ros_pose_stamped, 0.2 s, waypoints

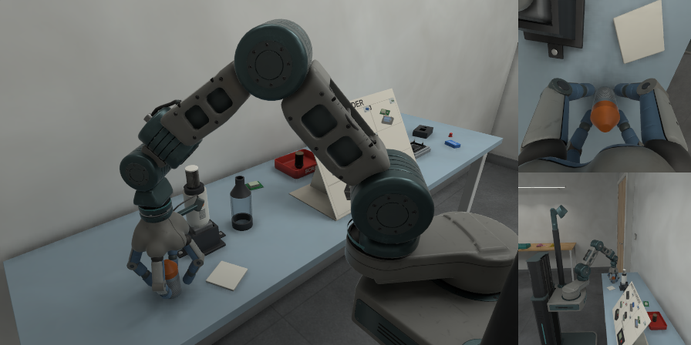R 444 408 798, 0 0 -100, -83 56 0, 53, tips 0 -36 157, 36 0 157, 0 36 157, -36 0 158. Camera -111 568 1322, 72 -52 -46, -59 -80 -3
pose: {position: {x: 0.4435, y: 0.4083, z: 0.7982}, orientation: {x: -0.469, y: 0.883, z: 0.000, w: 0.000}}
gripper: {position: 0.0528}
thumb: {thumb_x: 0.0000, thumb_y: -0.0361, thumb_z: 0.1572}
index: {index_x: 0.0358, index_y: 0.0000, index_z: 0.1572}
middle: {middle_x: 0.0000, middle_y: 0.0357, middle_z: 0.1573}
ring: {ring_x: -0.0357, ring_y: 0.0000, ring_z: 0.1575}

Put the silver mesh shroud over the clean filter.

pose: {position: {x: 0.4435, y: 0.4082, z: 0.7984}, orientation: {x: -0.469, y: 0.883, z: 0.000, w: 0.000}}
gripper: {position: 0.0440}
thumb: {thumb_x: 0.0000, thumb_y: -0.0321, thumb_z: 0.1573}
index: {index_x: 0.0318, index_y: 0.0000, index_z: 0.1572}
middle: {middle_x: 0.0000, middle_y: 0.0307, middle_z: 0.1573}
ring: {ring_x: -0.0307, ring_y: 0.0000, ring_z: 0.1575}
